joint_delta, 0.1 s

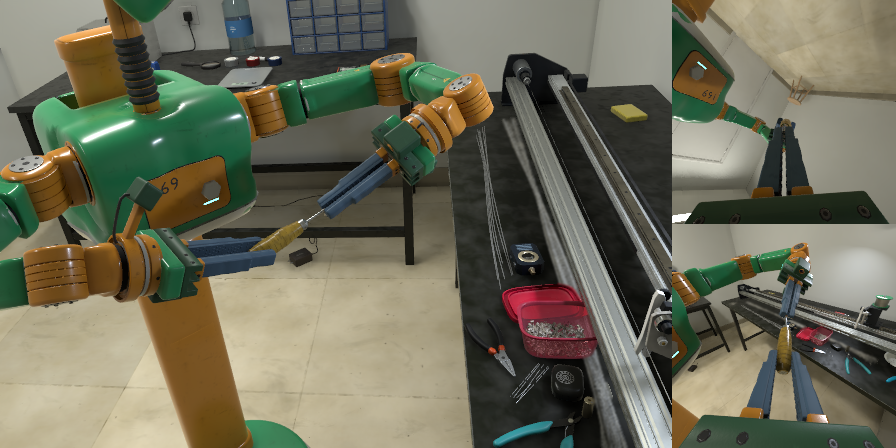R joints 85 57 -76 105 -36 54 -51, 351 -9 277, -4 93 -36, 99 -1 -13, 19. L joints 105 58 -98 79 -17 84 133, 357 100 298, -19 -90 -39, 86 4 -51, 4. Torso joints 722. Camera 887 -262 661, -70 49 -52, 61 79 -9

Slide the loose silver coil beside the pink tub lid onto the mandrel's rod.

R498497500502500495500481 L504502499509496492505502
